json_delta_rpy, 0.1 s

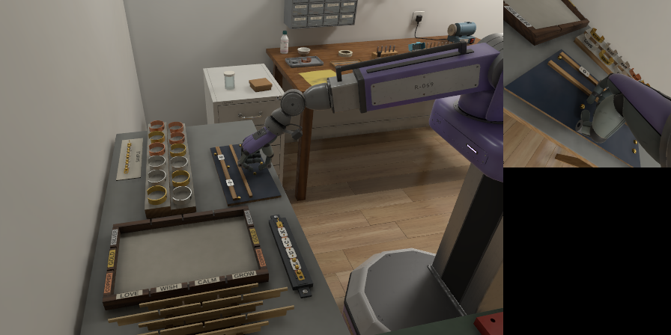R 665 -87 14, 0 0 -100, 100 9 0, 2, tips 18 32 104, 18 64 105, 7 36 86, -8 31 78, -18 32 71. Base. Camera 808 822 652, -12 -82 -56, -99 15 -1

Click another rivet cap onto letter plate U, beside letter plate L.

{"arm": {"position": {"x": 0.8, "y": 1.3, "z": -1.5}, "grip": 0.03}}
